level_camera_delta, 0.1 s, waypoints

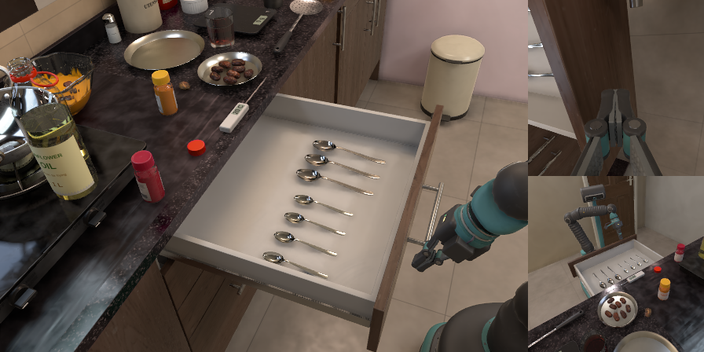R 227 679 487, -40 90 18, 77 44 -46, 0. Camera 778, -5 68 73, 100 7 0

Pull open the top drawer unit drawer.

R482509511504494501500
